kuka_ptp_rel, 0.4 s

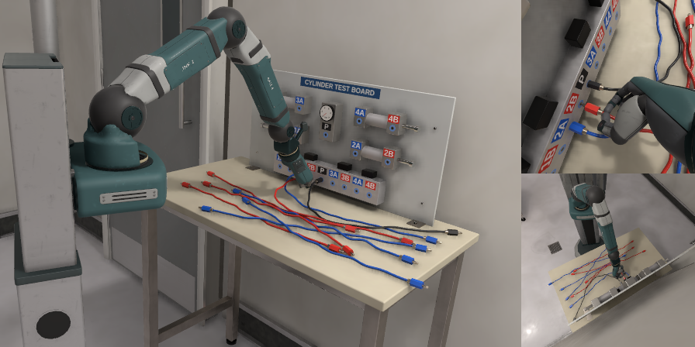R joints -20 53 94 4 110, 666 253 898, 34 73 -59, 32 -68 -66, 0, tips 18 36 107, 19 50 109, 6 46 61. Torso joints 705. Base. Camera -114 -1030 1396, 42 85 -31, 90 -43 5

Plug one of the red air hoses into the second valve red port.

PTP_REL {A1 -0.03, A2 1.19, A3 -2.02, A4 0.84, A5 0.03}
GRIP(0.1)
SET_thumb({thumb_x 2.0, thumb_y 9.8, thumb_z -9.0})
SET_index({index_x 2.9, index_y -7.1, index_z -8.1})
SET_base({forward -0.3, left 0.0, turn_left -0.02})
